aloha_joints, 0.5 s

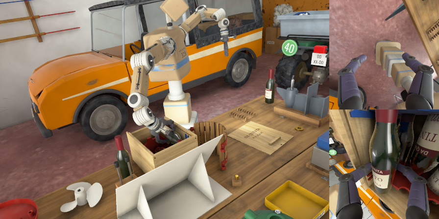R joints 50 100 -132 57 20 76 -125, 81 -627 127, 26 59 -76, -56 -55 -62, 57, tips 0 -37 146, 0 37 146. L joints 131 50 -123 113 -66 25 -110, 374 294 291, 6 -20 -98, 11 -97 21, 86, tips 0 52 146, 0 -51 147. Torso joints 553. Base. Camera 363 -1590 730, -26 87 -42, 97 22 -14
[2.290, 0.866, -2.154, 1.978, -1.157, 0.438, -1.914, 0.68, 0.000, 0.052, 0.146, 0.000, -0.051, 0.147, 0.876, 1.741, -2.298, 0.998, 0.351, 1.334, -2.184, 0.45, 0.000, -0.037, 0.146, 0.000, 0.037, 0.146, 0.553, 0.000, 0.000, 0.000]

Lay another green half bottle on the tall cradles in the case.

[2.264, 0.864, -2.135, 1.950, -1.157, 0.461, -1.793, 0.68, 0.000, 0.051, 0.146, 0.000, -0.052, 0.146, 0.851, 1.760, -2.260, 0.960, 0.363, 1.391, -2.165, 0.47, 0.000, -0.037, 0.145, 0.000, 0.038, 0.146, 0.552, 0.000, 0.000, 0.000]
